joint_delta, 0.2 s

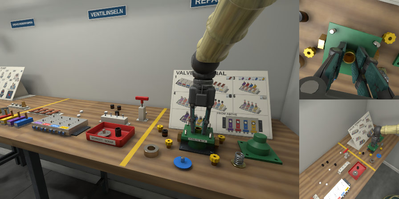R joints 142 11 23 85 -25 -64 14, 824 -140 83, -1 1 -100, 17 -99 -1, 23. Torso joints 418. Base. Camera 308 -229 321, 84 48 -26, 49 -87 -1

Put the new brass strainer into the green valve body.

R499500500500500501500516 B500500500
